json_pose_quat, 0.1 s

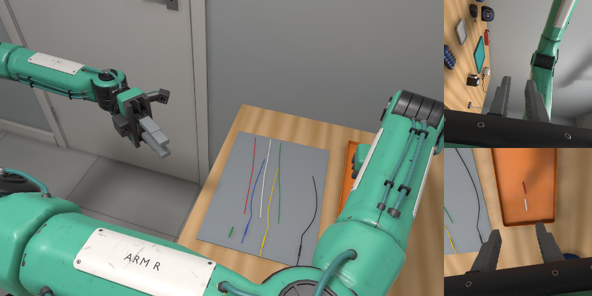R 412 -753 933, 0 0 -100, 8 -100 0, 47. L 342 -358 1014, -55 -83 0, 0 0 100, 20. Camera -70 -609 1506, 65 21 -73, 32 -95 1
{"right": {"position": [0.412, -0.753, 0.933], "rotation": [0.000, 0.999, 0.041, 0.001], "gripper": 0.047}, "left": {"position": [0.342, -0.358, 1.014], "rotation": [0.676, 0.678, -0.202, -0.205], "gripper": 0.020}}

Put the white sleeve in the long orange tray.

{"right": {"position": [0.408, -0.746, 0.958], "rotation": [-0.001, 0.999, 0.041, 0.000], "gripper": 0.050}, "left": {"rotation": [0.676, 0.678, -0.202, -0.206]}}
